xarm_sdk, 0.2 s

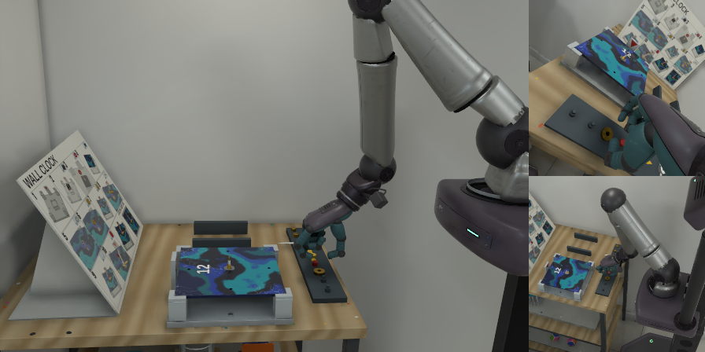R 356 -143 883, 0 0 -100, 100 0 0, 18, tips 17 24 106, 17 70 108, 6 43 74, -10 40 66, -22 39 59. Base. Camera 599 789 1352, -12 -95 -28, -99 11 4
arm.set_servo_cartesian([355.6, -142.6, 883.3, -179.9, 0.0, 89.8])
arm.set_gripper_position(157)
arm.move_thumb(16.6, 23.7, 106.0)
arm.move_index(17.0, 69.7, 107.6)
arm.move_middle(6.4, 43.2, 74.2)
arm.move_ring(-10.0, 40.1, 66.0)
arm.move_little(-21.7, 39.1, 59.2)
base.move(0.0, 0.0, 0.0)

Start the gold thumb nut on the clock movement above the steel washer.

arm.set_servo_cartesian([355.5, -141.6, 870.8, -179.9, 0.0, 89.8])
arm.set_gripper_position(173)
arm.move_thumb(16.6, 21.7, 106.0)
arm.move_index(17.0, 71.7, 107.6)
arm.move_middle(6.5, 43.2, 74.3)
arm.move_ring(-10.1, 40.2, 66.0)
arm.move_little(-21.5, 39.1, 59.3)
base.move(-0.2, -0.2, 0.0)
